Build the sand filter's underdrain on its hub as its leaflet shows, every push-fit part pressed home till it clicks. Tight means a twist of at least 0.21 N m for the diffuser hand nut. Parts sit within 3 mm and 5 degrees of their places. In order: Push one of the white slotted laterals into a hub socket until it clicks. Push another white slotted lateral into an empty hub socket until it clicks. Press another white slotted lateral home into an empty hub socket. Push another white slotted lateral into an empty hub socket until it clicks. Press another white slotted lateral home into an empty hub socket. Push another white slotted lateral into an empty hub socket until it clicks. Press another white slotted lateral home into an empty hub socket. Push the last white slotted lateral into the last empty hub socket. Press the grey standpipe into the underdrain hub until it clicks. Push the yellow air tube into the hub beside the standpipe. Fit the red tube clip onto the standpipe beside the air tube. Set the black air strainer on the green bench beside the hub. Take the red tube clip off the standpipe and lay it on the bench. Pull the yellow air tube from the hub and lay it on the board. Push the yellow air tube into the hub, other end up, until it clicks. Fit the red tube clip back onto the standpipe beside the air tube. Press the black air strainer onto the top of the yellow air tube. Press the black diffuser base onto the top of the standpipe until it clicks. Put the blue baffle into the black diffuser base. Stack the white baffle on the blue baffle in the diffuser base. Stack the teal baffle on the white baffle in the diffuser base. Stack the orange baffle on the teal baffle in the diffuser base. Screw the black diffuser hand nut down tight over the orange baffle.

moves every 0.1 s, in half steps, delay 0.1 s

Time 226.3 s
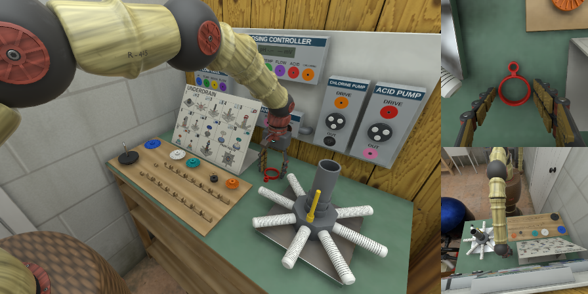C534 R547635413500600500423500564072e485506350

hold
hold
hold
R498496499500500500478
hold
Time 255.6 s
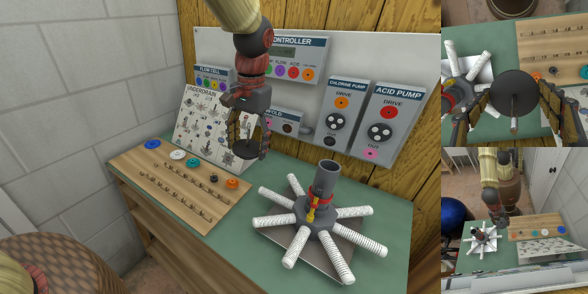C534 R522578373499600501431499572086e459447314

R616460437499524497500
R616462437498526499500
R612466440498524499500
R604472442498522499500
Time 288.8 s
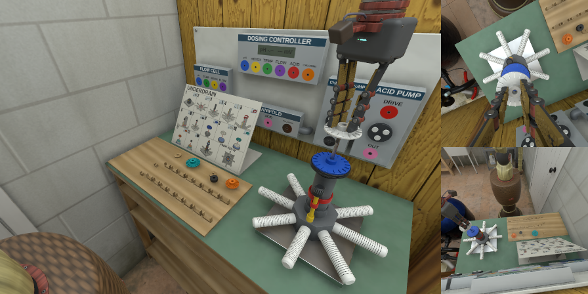C534 R563547351500600500455500589022e472447305

R493496501
hold
hold
hold
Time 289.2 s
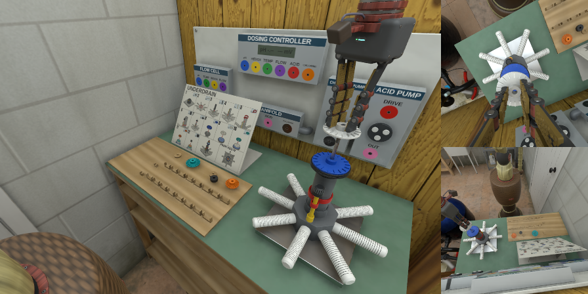C534 R563547352500600500455500589022e472447305

R500508500499500502500
R502516501500500504500
R499520502
R497512501
R495510497
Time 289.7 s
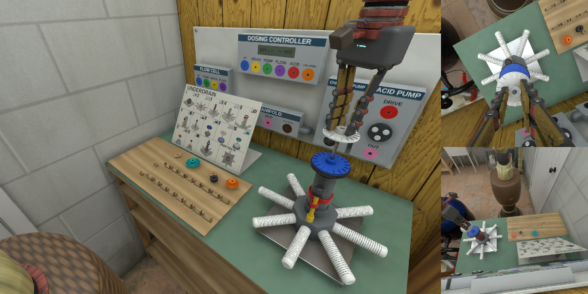C534 R563551352498600500455499589022e474449306

R495508497
hold
hold
hold
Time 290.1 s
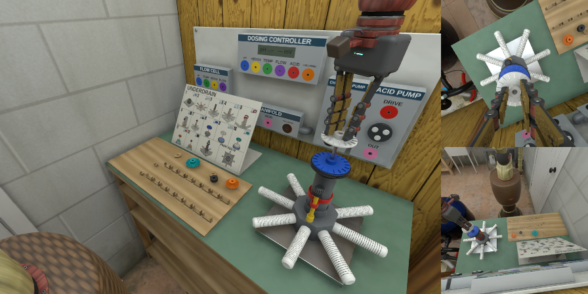C534 R563553352498600500455499589022e475450306

R498516499
R496536498
R496554498
R498552499
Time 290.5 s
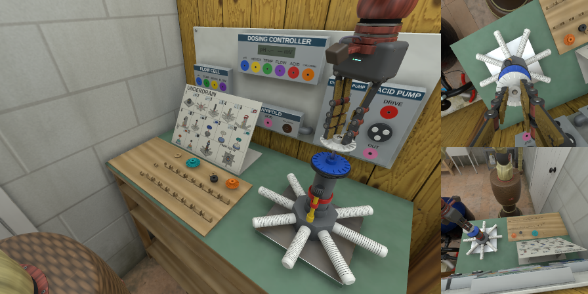C534 R563558352498600500455499589022e476452307

R496544500
R494526499
R496508498
R496500498
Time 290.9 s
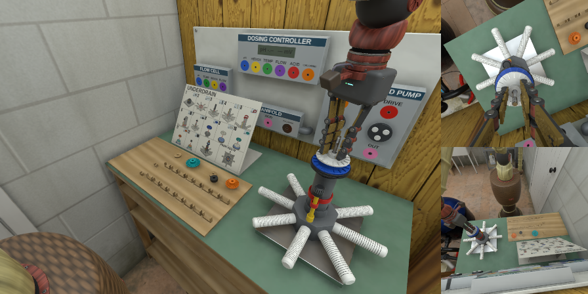C534 R563566352498600500455499589022e478454308

hold
hold
R496498498500500500514
hold
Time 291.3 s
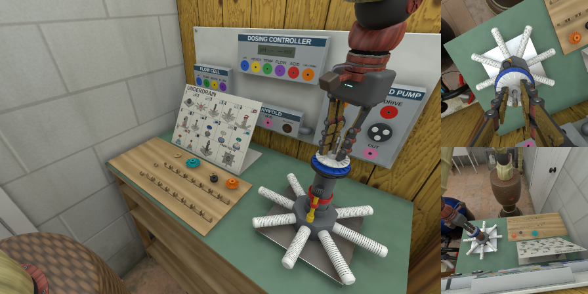C534 R563566352498600500455499589022e478454308

hold
hold
hold
hold
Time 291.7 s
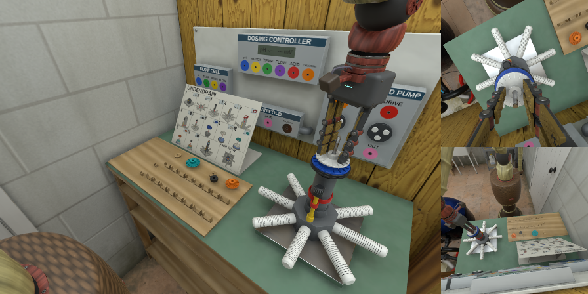C534 R563566352498600500455499589036e478454308

R496486500
R496470500
R498446499
R496420498
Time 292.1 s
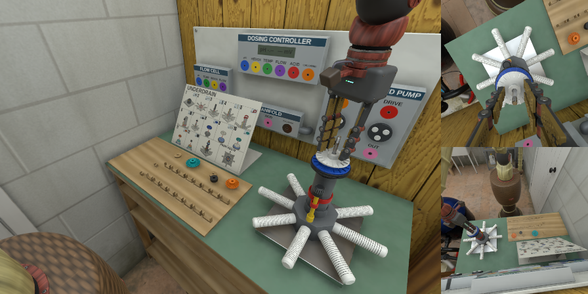C534 R563562352498600500455499589036e477452307

R482412509500496500500
R455420532500490500500
R428458556500486500500
R412504570498482499500
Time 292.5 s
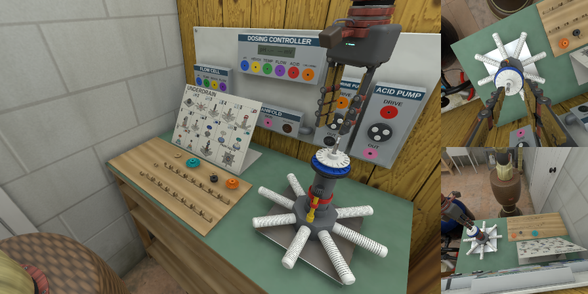C534 R556547358499600500450499586036e469446307

R406546574500480500500
R408564573500480500500
R411570568502482501500
R412568566502480501500
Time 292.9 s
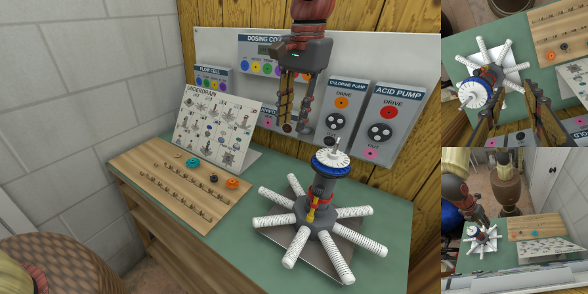C534 R538559372499600499439500579036e462446314

R411568568502480501500
R410570569500480500500
R410570569500482500500
R413570568502480501500
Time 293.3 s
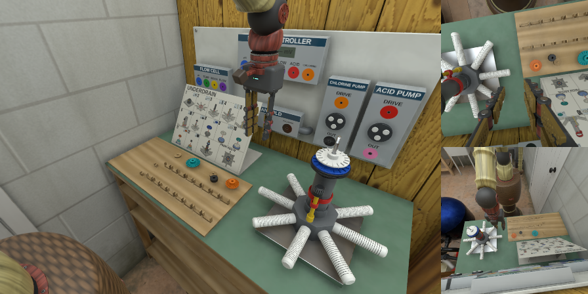C534 R520574386499600498428501570036e458449322

R413570568503480499500
R411570568503480499500
R411570568502480501500
R413570568502480501500
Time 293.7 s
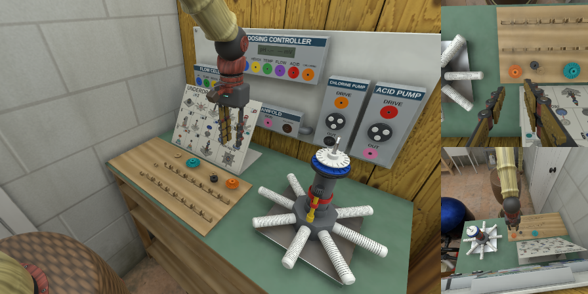C534 R502589400500600499419501559036e454455333

R415570568502480501500
R414570567502482501500
R415570568502482501500
R413570568504480500500
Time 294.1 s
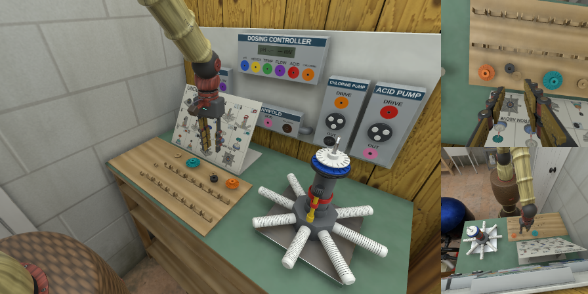C534 R485604414500600498412501548036e449464345

R418568567504480500500
R423562560502482501500
R438550550502486501500
R455536536502490501500
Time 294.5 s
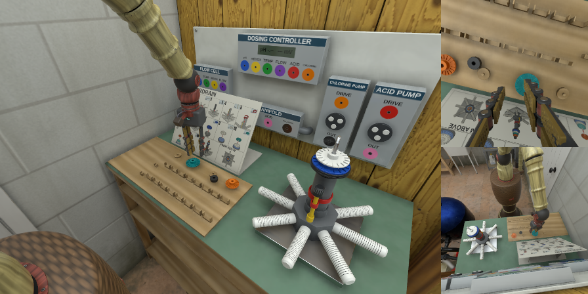C534 R469617427500600499407501537036e443474356

R475518519504494502500
R490506506
R500496500
hold
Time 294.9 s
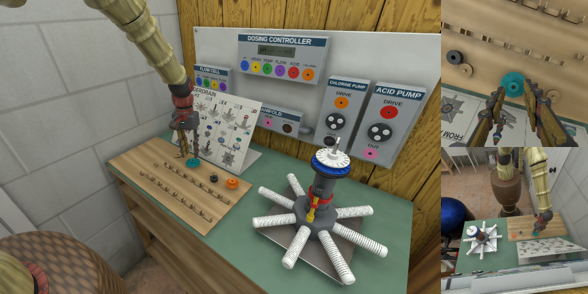C534 R465620430500600500406500534036e441476358

hold
hold
hold
R502496496
R504496496
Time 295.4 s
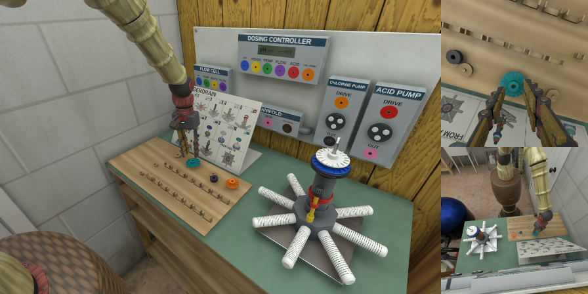C534 R466620430500600500406500534036e442476358

hold
hold
hold
R501518498
R502540501499498497500
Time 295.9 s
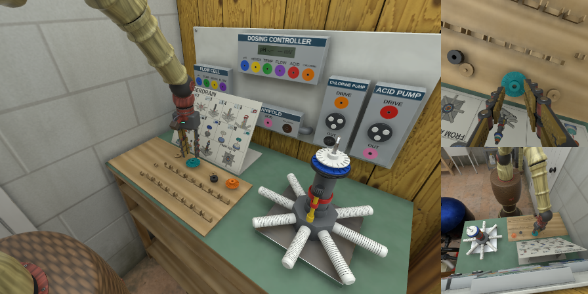C534 R466620430500600500406500534036e442477359

R500546500
R500530500
R501510498
hold
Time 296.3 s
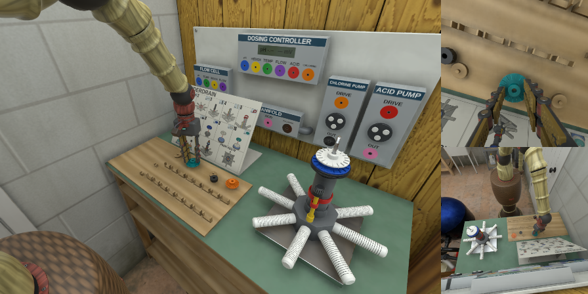C534 R466628430501600499406501533036e442482361

hold
hold
hold
R501496498500500500478
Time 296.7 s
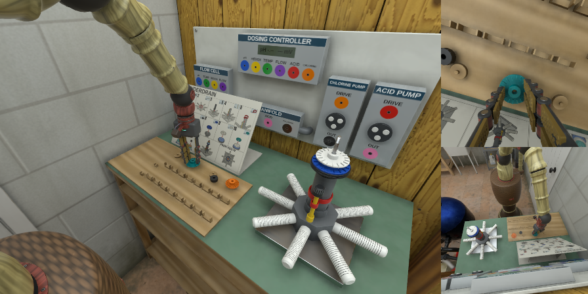C534 R466628430501600500406501533036e442482361

hold
hold
hold
hold
hold
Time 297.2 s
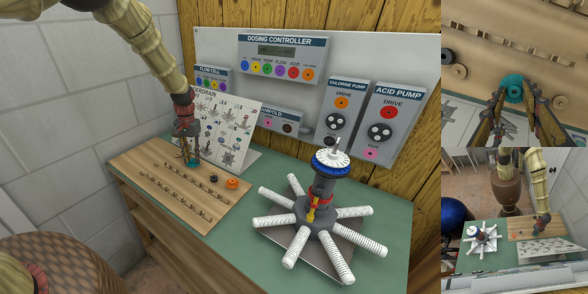C534 R466628430501600500406501533026e442482361

hold
hold
hold
hold
